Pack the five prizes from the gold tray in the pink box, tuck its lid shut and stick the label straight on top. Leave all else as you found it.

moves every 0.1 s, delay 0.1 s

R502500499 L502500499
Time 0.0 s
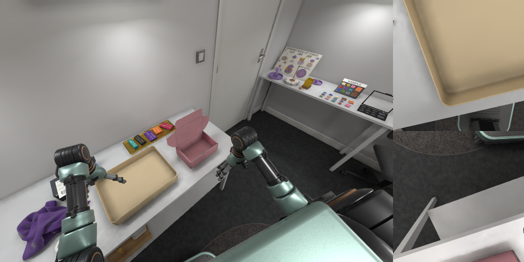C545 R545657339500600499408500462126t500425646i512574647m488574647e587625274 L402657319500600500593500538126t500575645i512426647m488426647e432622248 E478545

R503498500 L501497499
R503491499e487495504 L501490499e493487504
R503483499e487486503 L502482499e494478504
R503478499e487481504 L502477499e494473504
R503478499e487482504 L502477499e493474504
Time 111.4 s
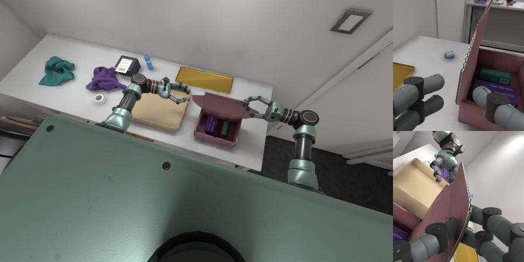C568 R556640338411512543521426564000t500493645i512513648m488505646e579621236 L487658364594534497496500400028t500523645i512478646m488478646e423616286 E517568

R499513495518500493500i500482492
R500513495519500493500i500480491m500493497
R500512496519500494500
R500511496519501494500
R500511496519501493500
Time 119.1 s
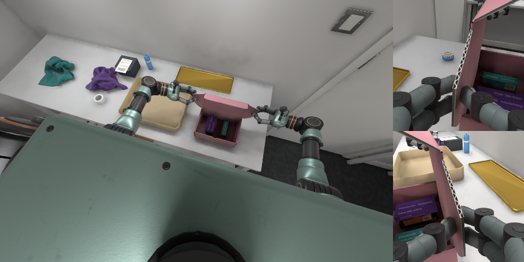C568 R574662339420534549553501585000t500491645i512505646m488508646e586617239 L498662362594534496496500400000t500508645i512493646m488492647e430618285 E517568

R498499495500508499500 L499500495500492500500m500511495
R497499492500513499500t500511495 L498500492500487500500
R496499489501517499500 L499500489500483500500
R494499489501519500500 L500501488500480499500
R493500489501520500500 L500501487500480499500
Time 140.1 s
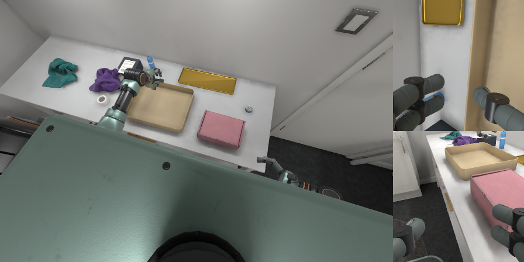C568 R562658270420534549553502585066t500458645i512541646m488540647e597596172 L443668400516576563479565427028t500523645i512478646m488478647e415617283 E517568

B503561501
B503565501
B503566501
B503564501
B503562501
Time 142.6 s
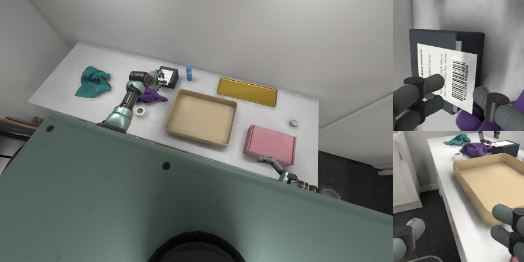C568 R563658270420534549553502585066t500458645i512541646m488540647e599596171 L446678403517577562479564426028t500523645i512478646m488478647e424616287 E517568

L501509503
L502504507
L502500510
L502500509
L501499505
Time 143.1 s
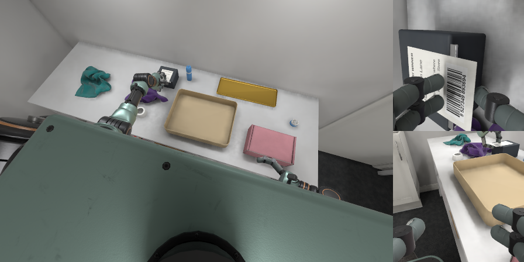C568 R563658270420534549553502585066t500458645i512541646m488540647e599596171 L447684407517577562479564426028t500523645i512478646m488478647e429615292 E517568

hold
hold
hold
hold
hold
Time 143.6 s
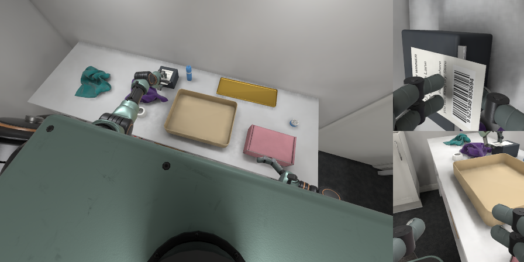C568 R563658270420534549553502585066t500458645i512541646m488540647e599596171 L448683409517577562479564426028t500523645i512478646m488478647e430614294 E517568

L498498497t500495500i500505500m500505500
L498498495
L497498494500499499500t500495500i500505500m500505500
L497498495t500495500i500505500m500505500
L498498495t500495500i500505500m500505500
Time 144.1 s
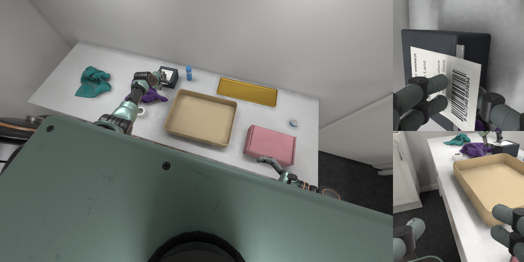C568 R563658270420534549553502585066t500458645i512541646m488540647e599596171 L447683408517577562480564426019t500518645i512482646m488483647e429614293 E517568

L498499495t500495500i500505500m500505500
L497499495t500495500i500505500m500505500
L497498495t500495500i500505500m500505500
L498498495t500495500i500505500m500506500
L498498495t500495500i500505500m500506500
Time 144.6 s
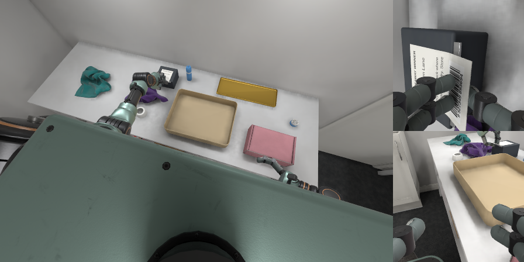C568 R563658270420534549553502585066t500458645i512541646m488540647e599596171 L446683407517576562480564426004t500511645i512489647m488489647e428615291 E517568

L498498497t500499499i500501499m500502499
L499497498t500496498i500504498m500504497
L499490501t500493496i500506497m500507496
L500481502t500492496i500506497m500507497
L500475504
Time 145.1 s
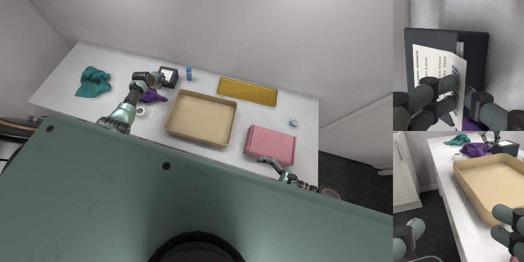C568 R563658270420534549553502585066t500458645i512541646m488540647e599596171 L446681407517576562480564426000t500508645i512492646m488492646e427615291 E517568

L501474505i500506498
L502470508t500495498
L502468508500499500500
L503468502500496500500
L504473491500492500500
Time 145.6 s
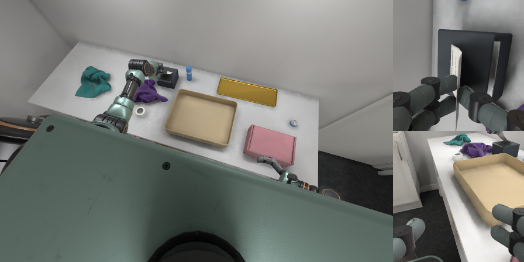C568 R563658270420534549553502585066t500458645i512541646m488540647e599596171 L448666411517577562481564426000t500507644i512493646m488493646e426613293 E517568

L505484476500487500500
L505494465500484500500
L505500460500482500500
L505501459500481500500
L505501462500482500500
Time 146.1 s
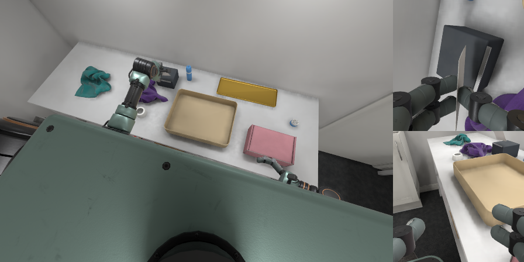C568 R563658270420534549553502585066t500458645i512541646m488540647e599596171 L450658399502577564498564423000t500507644i512493646m488493646e427619282 E517568

L504501463500483500500
L503501468500485500500
L502501475500489500500
L501501486500494500500
hold
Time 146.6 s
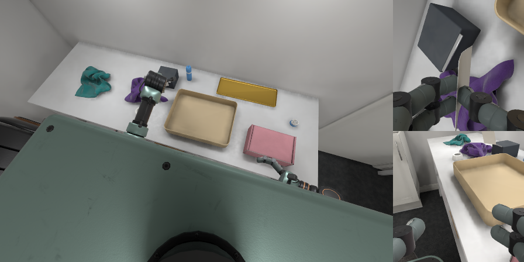C568 R563658270420534549553502585066t500458645i512541646m488540647e599596171 L452658382484577562520564426000t500507644i512493646m488493646e435625268 E517568

hold
hold
hold
B498495495
B495486485
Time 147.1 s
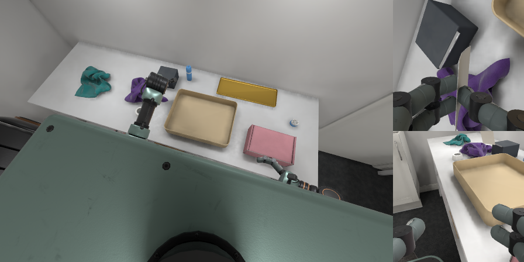C568 R563658270420534549553502585066t500458645i512541646m488540647e599596171 L452659381483577562521564426000t500507644i512493646m488493646e437625267 E517568

R501500497 B490474473
B486465464
B482456455
L502498496 B479449446
B476443439
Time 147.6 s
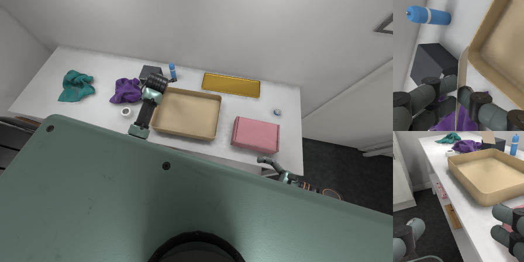C568 R564658269420535549553502585066t500458645i512541646m488540647e600595170 L453659381483577562521564426000t500507644i512493646m488493646e437625266 E517568

B475441436
B473439434
B473438433
B471438431
B472442435
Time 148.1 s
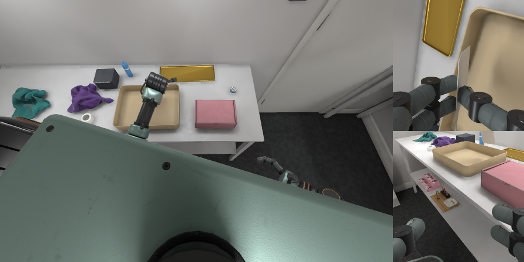C568 R565657270420535549553501585066t500458645i512541646m488540647e601596172 L453659382483577562521564426000t500507644i512493646m488493646e439625268 E517568

B476446442
Li500506497 B479449448
B482458457
B488469467
B493479476
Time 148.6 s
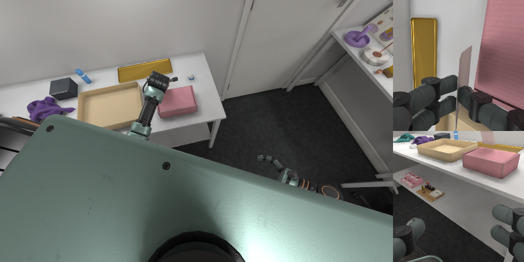C567 R564659275420533549553502585066t500458645i512541646m488540647e596599179 L452658386482576562521565426000t500507644i512493646m488493646e436625276 E517568

B498490488
hold
hold
hold
hold
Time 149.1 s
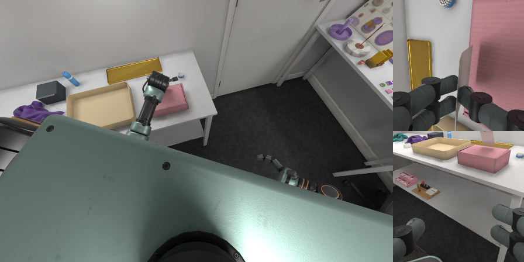C568 R565658275420534549553502585066t500458645i512541646m488540647e599600178 L453659386483577562521564426000t500507644i512493646m488493646e439625275 E517568

hold
hold
hold
hold
hold
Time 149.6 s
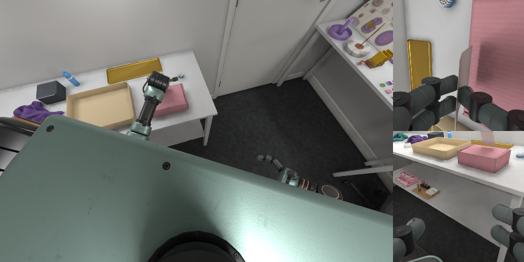C567 R565658275420534549553502585066t500458645i512541646m488540647e599599178 L453659386483577562521564426000t500507644i512493646m488493646e439625275 E517568

hold
L500509497
L501518495500501500500
L502520491499501500500
L502516488498501500500
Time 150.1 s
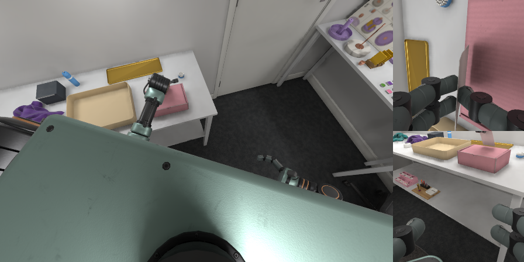C568 R565658274420534549553502585066t500458645i512541646m488540647e599599178 L454663385483577562521564426000t500507644i512493646m488493646e440625273 E517568

L503513487497500499500m500506498
L503511489497500499500
L502508493498500499500
L500504497
L499501499
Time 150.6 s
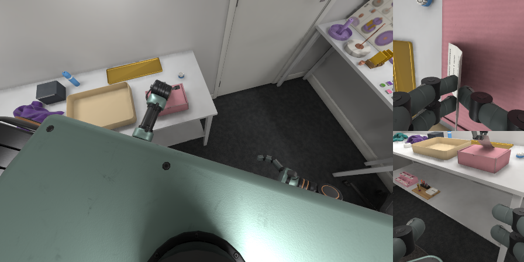C567 R565658274420534549553502585066t500458645i512541646m488540647e599599178 L455669380484580559521561423000t500507644i512493646m488493646e441626270 E517568

hold
L499501499499500500500
L499503497497500499500
L500506495494500498500
L500510494490500498500
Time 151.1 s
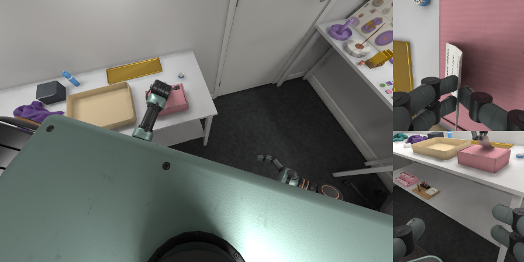C568 R565658274420534549553502585066t500458645i512541646m488540647e599599178 L455669379485581557521559422000t500507644i512493646m488493646e440626270 E517568

L501512495487500497500
L500513497485500496500
L499514498483500495500
L499513500483500495500
L499511501484500495500
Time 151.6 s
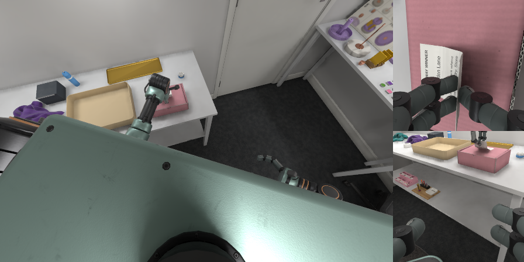C568 R565658274420534549553502585066t500458645i512541646m488540647e599599178 L456676377490593536524538410000t500507644i512493646m488493646e439624279 E517568

L499508501488500496500
L499506501491500497500
L499503500495500499500
hold
hold
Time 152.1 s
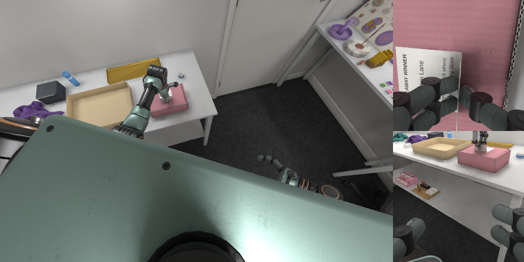C568 R565658274420534549553502585066t500458645i512541646m488540647e599599178 L456679377495599517526517405000t500507644i512493646m488493646e439620290 E517568

L500503499496500498500t500496498i500504498m500504498
L500506498491500497500t500499499i500501499m500501499
L500509498489500497500t500501500i500499500m500499500
L500511499489500497500t500502500i500498500m500498500
L499511499491500497500t500504500i500497500m500497500
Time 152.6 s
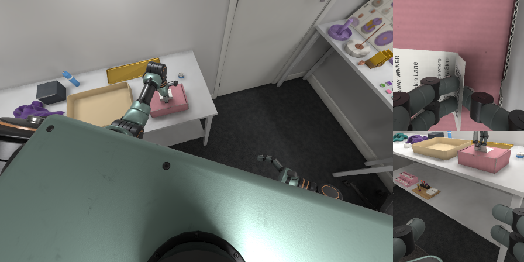C567 R565658275420534549553502585066t500458645i512541646m488540647e599599179 L456680377498600507526507404000t500508644i512493645m488493646e440618296 E517568

L499510500494500498500t500504500i500496500m500496500
L498507500496500499500t500508501i500490501m500490501
Lt500508501i500489501m500490500
Lt500507501i500491501m500491500
Li500497501
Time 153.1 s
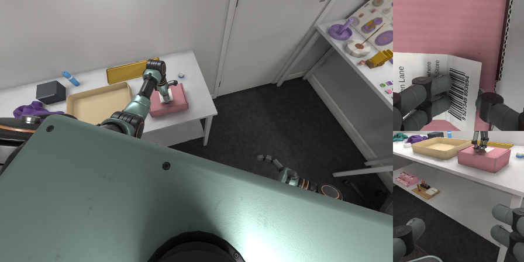C568 R565658274420534549553502585066t500458645i512541646m488540647e599599178 L456683376501600496526496403017t500518645i512484646m488485646e440615301 E517568

L499502499t500508500i500493501m500489501
L500503497t500517500i500483501m500481501
L500503495t500519500i500480501m500480501
L501504493t500517499i500480501m500481501
L501504493t500513499i500484501m500485501
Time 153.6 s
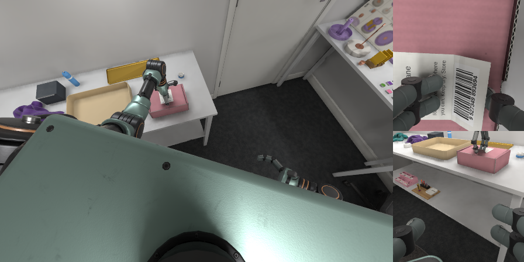C568 R565658274420534549553502585066t500458645i512541646m488540647e599599178 L456683376501600497526497403040t500530645i512474646m488472645e440615300 E517568

L501505494t500502500
L500505496t500496500i500500501m500499501
Lt500490500i500507500m500507500
L500505498t500489499i500511500m500511500
L500505496
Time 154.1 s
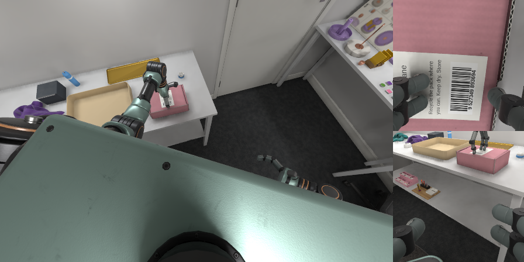C567 R565658275420534549553502585066t500458645i512541646m488540647e599599178 L457683374501600498526498403055t500536645i512465646m488463646e440616298 E517568

Lt500494499i500508499m500509500
Lt500503501i500498501m500500501
hold
Lt500504501
L499501499i500496501
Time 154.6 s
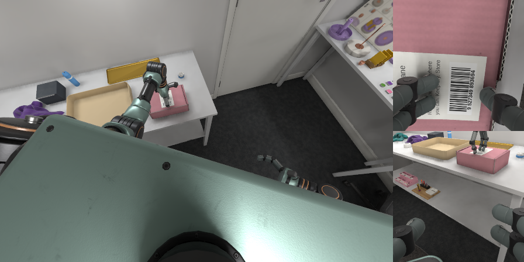C567 R565658275420534549553502585066t500458645i512541646m488540647e599599178 L457683374501600498526498403042t500531645i512472646m488470646e440617298 E517568

L499498500500500500500i500495501m500499501
L498497504503501501500m500499501
L497499507505501501500i500499500
L498506505m500501500
L498510502502500500500i500501500
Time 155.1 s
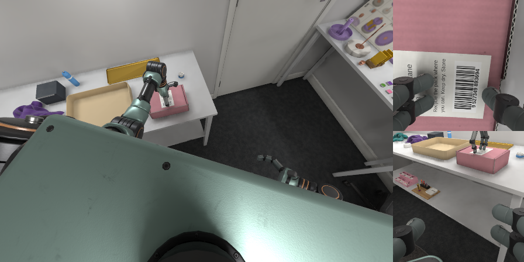C568 R565658274420534549553502585066t500458645i512541646m488540647e599599178 L456682375500600501525501403047t500532645i512468647m488468647e440617296 E517568

L499509500
hold
hold
Lt500498500
hold
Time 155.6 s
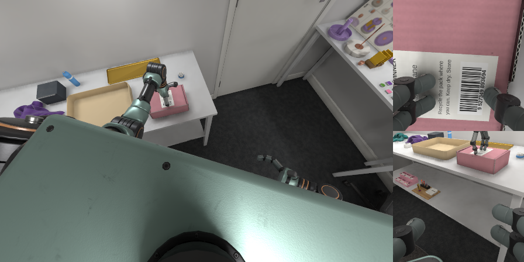C567 R565658275420534549553502585066t500458645i512541646m488540647e599600179 L456683377499600504525504403047t500533645i512470646m488470646e440617298 E517568

L500508498499500500500m500499501
hold
Lt500497501i500499501
Li500499501m500499501
hold
Lt500497500
L499507500i500499500m500499500
L499503500
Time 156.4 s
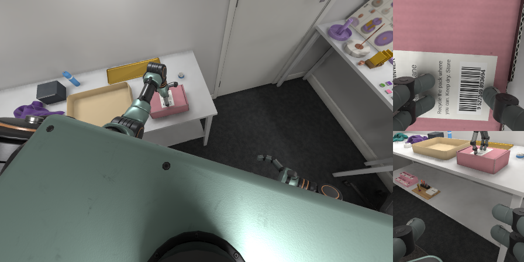C567 R565658275420534549553502585066t500458645i512541646m488540647e599600179 L456683377499600503525504403046t500533646i512469647m488469647e440617298 E517568

L499498502
L497497510500500500500t500497499
L496498516501500500500t500500499
L496505511i500501500m500501500
L498510504t500502500
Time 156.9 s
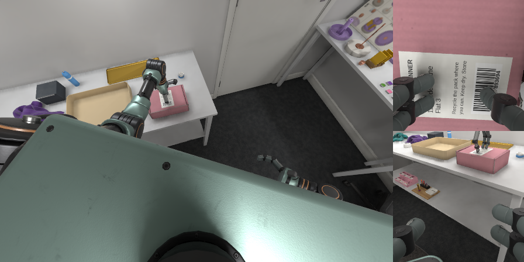C568 R565658274420534549553502585066t500458645i512541646m488540647e599599178 L455682380499600503525503403045t500530645i512468647m488468647e440615300 E517568

L499508500
Lm500499501
Lt500501501i500499501
Lm500498501
Lt500501501i500498501
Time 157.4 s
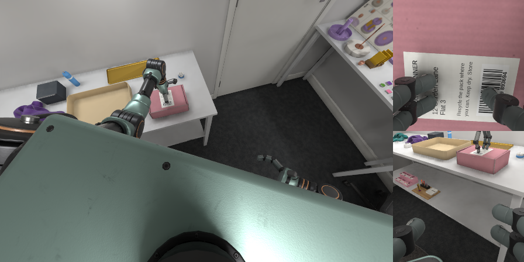C567 R565658275420534549553502585066t500458645i512541646m488540647e599599179 L455683382499600504525504403044t500532645i512471646m488471646e441614302 E517568

L499503499
L498499501
L496498508i500497500m500497500
L495499513i500498500m500499500
L497505509i500500499
L499510503m500501500
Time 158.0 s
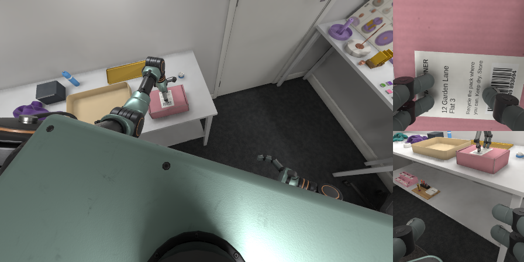C568 R565658274420534549553502585066t500458645i512541646m488540647e599599178 L454682384499600503525503403047t500532646i512468647m488468647e441612304 E517568

L500510499
L500510498500500501500t500498500
hold
hold
L499497498t500503500i500495500m500495500
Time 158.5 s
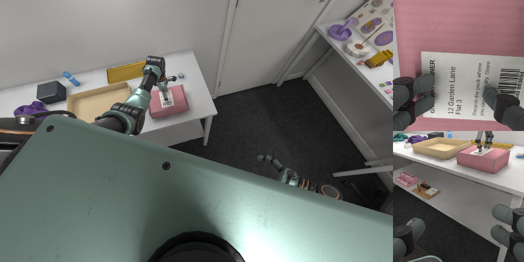C567 R565658275420534549553502585066t500458645i512541646m488540647e599600179 L453683386498600503525504403047t500533645i512469646m488469647e442611308 E517568

L498485496502500500500t500507500i500493501m500492500
L495475491506500501500
L492473481509500502500t500504500m500496500
L489474473511500502500i500499500m500499500
L486477468514500503500
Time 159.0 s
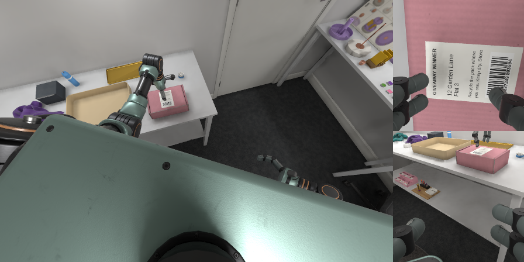C568 R565658274420534549553502585066t500458645i512541646m488540647e599599177 L452674381497599510525511404060t500539645i512463647m488462647e437616297 E517568

L486481467515500503500
L488485472512500503500
L491490480509500502500
L495495489
hold
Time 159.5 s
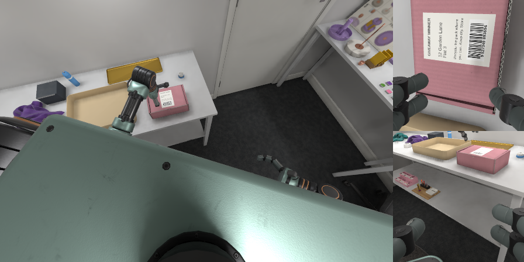C567 R565658275420534549553502585066t500458645i512541646m488540647e599599178 L446664368492594532524533409060t500539646i512462647m488462647e424622276 E517568

hold
hold
hold
hold
hold
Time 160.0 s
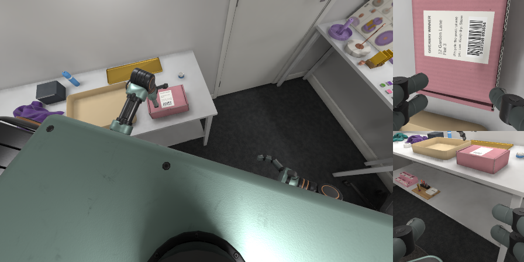C568 R565658274420534549553502585066t500458645i512541646m488540647e599599178 L445664367492594533524534409060t500539646i512462647m488462647e423622274 E517568

hold
hold
hold
hold
hold
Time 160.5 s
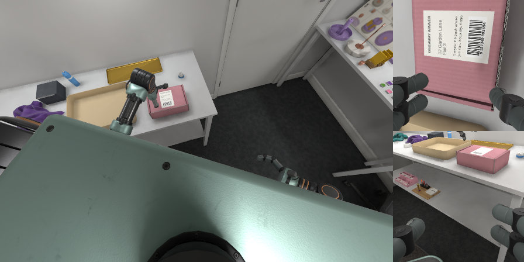C568 R565658274420534549553502585066t500458645i512541646m488540647e599599178 L445664367492594533524534409060t500539646i512462647m488462647e423622274 E517568

done
